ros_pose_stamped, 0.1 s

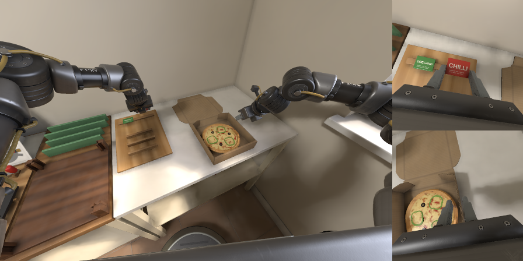R 607 -274 94, 54 19 -82, 34 -94 0, 24. L 729 232 84, 58 20 -79, 33 -94 0, 54. Base. Head -5 47. Camera 130 -7 524, 68 -6 -73, -9 -100 0
right_pose: {position: {x: 0.6073, y: -0.2737, z: 0.0942}, orientation: {x: -0.939, y: -0.164, z: -0.297, w: 0.051}}
right_gripper: {position: 0.0243}
left_pose: {position: {x: 0.7285, y: 0.2325, z: 0.0838}, orientation: {x: -0.932, y: -0.160, z: -0.321, w: 0.055}}
left_gripper: {position: 0.0544}
base: {forward: 0.0000, left: 0.0000, turn_left: 0.000}
head: {pan: -0.089, tilt: 0.814}

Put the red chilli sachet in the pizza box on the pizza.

right_pose: {position: {x: 0.6075, y: -0.2738, z: 0.0940}, orientation: {x: -0.939, y: -0.164, z: -0.297, w: 0.051}}
left_pose: {position: {x: 0.7273, y: 0.2275, z: 0.0956}, orientation: {x: -0.933, y: -0.156, z: -0.321, w: 0.053}}
left_gripper: {position: 0.0523}
head: {pan: -0.091, tilt: 0.814}
